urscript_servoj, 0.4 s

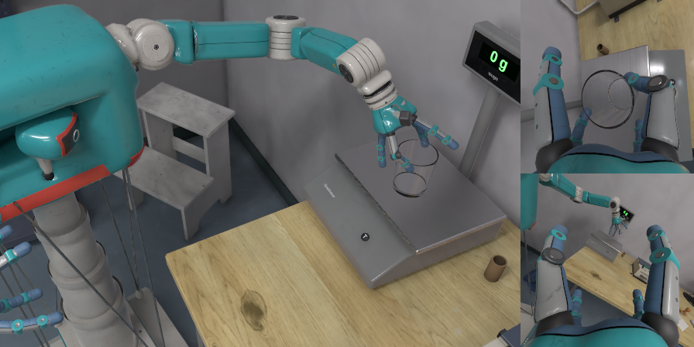R joints 38 39 -13 106 121 -65 59, 428 -109 1211, -6 100 -7, 95 4 -29, 126, tips 0 -73 123, 72 0 123, 0 72 123, -72 0 123. L joints 21 78 -3 97 -122 75 -54, 515 590 1119, 61 24 -76, 37 -93 0, 71, tips 0 39 123, 79 0 120, 0 -45 123, -79 0 120. Torso joints 524. Camera 940 -101 1785, -58 43 -69, 59 80 0
servoj([0.6552, 0.6869, -0.2271, 1.8458, 2.1191, -1.1429, 1.0340]) # right
rq_move(0) # right
set_thumb([0.000, -0.073, 0.123]) # right
set_index([0.072, 0.000, 0.123]) # right
set_middle([0.000, 0.072, 0.123]) # right
set_ring([-0.072, 0.000, 0.123]) # right
servoj([0.3698, 1.3611, -0.0523, 1.7013, -2.1329, 1.3021, -0.9462]) # left
rq_move(112) # left
set_thumb([0.000, 0.039, 0.123]) # left
set_index([0.079, 0.000, 0.120]) # left
set_middle([0.000, -0.045, 0.123]) # left
set_ring([-0.079, 0.000, 0.120]) # left
set_torso([0.524])

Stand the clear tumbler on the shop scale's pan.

servoj([0.6546, 0.6878, -0.2261, 1.8458, 2.1198, -1.1432, 1.0339]) # right
servoj([0.1803, 1.3823, 0.0541, 1.6204, -2.1259, 1.1929, -0.9837]) # left
rq_move(142) # left
set_thumb([0.000, 0.011, 0.113]) # left
set_index([0.079, 0.000, 0.121]) # left
set_middle([0.000, -0.006, 0.110]) # left
set_ring([-0.079, 0.000, 0.121]) # left
